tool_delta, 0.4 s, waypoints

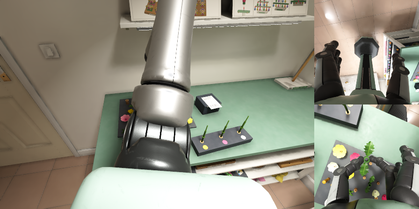R 71 516 532, 23 90 -38, -81 -5 -59, 10, tips 0 -15 145, 23 83 142, 0 13 146, -23 83 143. L -432 311 -89, 0 100 0, 7 0 100, 126, tips 0 76 145, 23 -74 147, 0 -74 147, -23 -74 147. Base. Head -86 41. Camera 645, 0 65 76, 100 0 0

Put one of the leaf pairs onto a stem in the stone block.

R552471501470493562490t500505498i500501500m500492497r500500500 L500500500 B500500500
